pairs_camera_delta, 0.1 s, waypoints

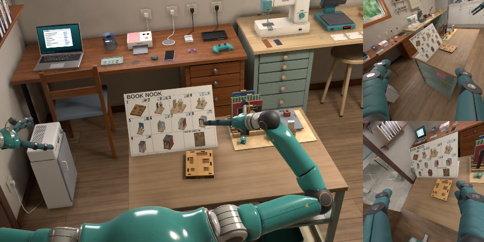R 156 10 1543, -56 5 83, 83 3 56, 126, tips 0 -75 146, 12 74 147, -12 74 147. L -517 48 1483, 61 -10 78, 67 60 -44, 126, tips 0 75 145, 12 -74 147, -12 -74 147. Base. Camera 2152, -7 -80 -59

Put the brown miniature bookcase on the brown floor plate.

R: position x=+1 y=+0 z=+1 rotation rx=+0.2 ry=+0.0 rz=+0.4 | L: position x=+2 y=+0 z=+0 rotation rx=-0.1 ry=+0.0 rz=+0.1 | base forward=-11 left=-71 turn_left=+6.9
